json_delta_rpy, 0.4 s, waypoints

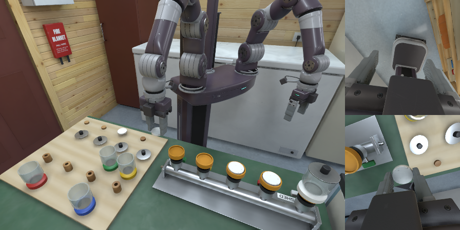R 228 -462 151, -1 0 -100, -87 -49 1, 41. L 392 133 95, 0 0 -100, 0 -100 0, 94. Base. Camera 696 -672 537, -72 42 -54, 51 86 -2

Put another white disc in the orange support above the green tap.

{"right": {"position": {"x": 101.0, "y": 9.5, "z": 17.0}, "rotation": {"roll": 0.6, "pitch": -0.8, "yaw": 15.9}, "grip": 0.33}, "left": {"position": {"x": -0.2, "y": -0.5, "z": 0.1}, "rotation": {"roll": -0.1, "pitch": 0.0, "yaw": 0.0}}, "base": {"forward": 0.1, "left": 0.4, "turn_left": 0.0}}
